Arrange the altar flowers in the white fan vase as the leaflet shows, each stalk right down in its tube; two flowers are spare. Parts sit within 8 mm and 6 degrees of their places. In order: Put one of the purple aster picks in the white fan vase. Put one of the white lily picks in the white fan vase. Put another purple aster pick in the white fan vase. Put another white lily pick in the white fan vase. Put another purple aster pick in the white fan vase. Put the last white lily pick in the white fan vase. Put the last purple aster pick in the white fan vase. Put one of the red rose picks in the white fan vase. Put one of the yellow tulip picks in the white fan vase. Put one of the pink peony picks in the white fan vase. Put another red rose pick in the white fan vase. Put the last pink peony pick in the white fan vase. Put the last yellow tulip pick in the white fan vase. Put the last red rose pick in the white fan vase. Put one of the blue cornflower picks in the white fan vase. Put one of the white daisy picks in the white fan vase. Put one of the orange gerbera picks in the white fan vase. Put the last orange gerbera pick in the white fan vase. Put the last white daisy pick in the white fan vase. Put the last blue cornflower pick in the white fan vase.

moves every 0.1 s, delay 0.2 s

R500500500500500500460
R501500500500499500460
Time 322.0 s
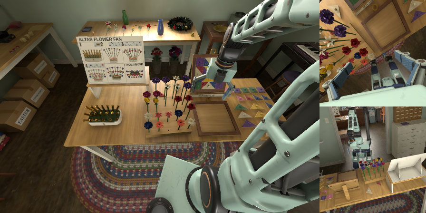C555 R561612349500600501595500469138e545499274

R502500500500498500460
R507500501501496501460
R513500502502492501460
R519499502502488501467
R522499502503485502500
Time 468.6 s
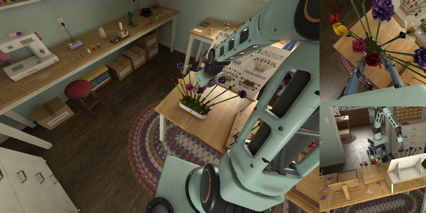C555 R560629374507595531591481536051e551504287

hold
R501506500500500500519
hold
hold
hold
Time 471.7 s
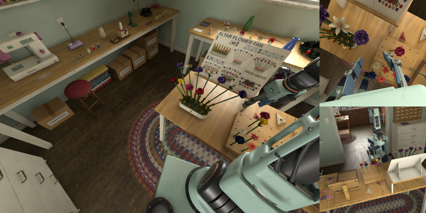C555 R628621340500597523600499505073e574506277

R548507498499506502500
R540509499499505502500
R531510499499504501500
R519509500500503500500
R509508500
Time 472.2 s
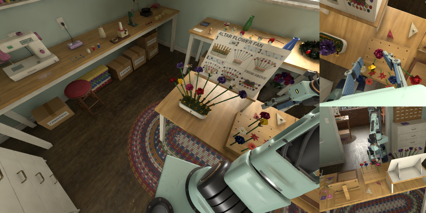C555 R652626339497598520600504495073e589518284

R502505500
R500502500
hold
hold
R500503500
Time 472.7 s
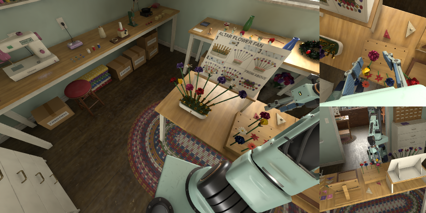C555 R656628339497598520600504493073e592519284

R499508500
R499515500
R499521500
R499524500
R499524500
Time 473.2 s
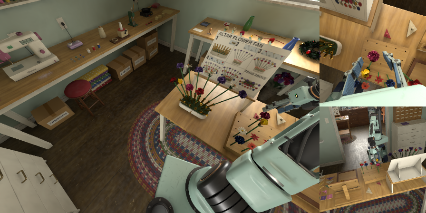C555 R656634339497598520600504493073e593521285

R499520500
R499516500
R500510500
R500505500
hold
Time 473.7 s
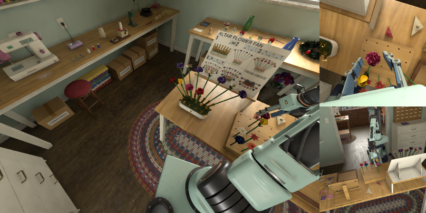C555 R655644339497598520600504494073e597525287

hold
R500500500500500500471
hold
hold
hold
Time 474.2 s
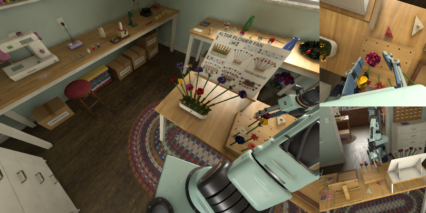C555 R655645339497598520600504493061e597525287

hold
hold
hold
R500500500500500500490
hold
hold
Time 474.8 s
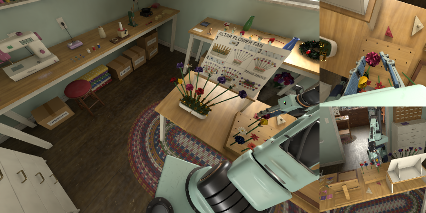C555 R655645339497598520600504493052e597525287

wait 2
R500498500
R500495500
R501487499
R501478499
R502467500500498500500
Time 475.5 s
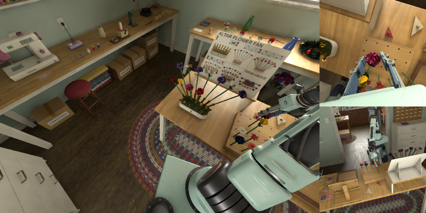C555 R655642339497598521600504493052e596524286

R501459500500496500500
R495457500500495500500
R488460500500494500500
R474473500501492500500
R461486500502491500500
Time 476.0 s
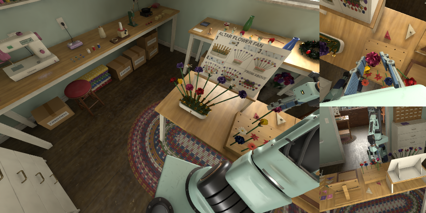C555 R653621339496598521600504501052e589516282

R451494499503490500500
R446498499503490500500
R445500499503490500500
R446500499503489500500
R446500500503489500500
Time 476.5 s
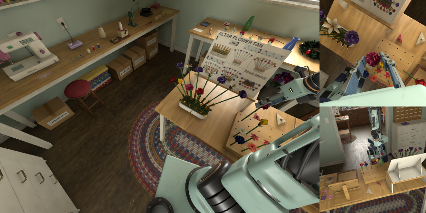C555 R627617338494597525598501519052e573505273

R447499501503489500500
R449496506504489499500
R451493513505489499500
R453490521506488498500
R456488526508488498500
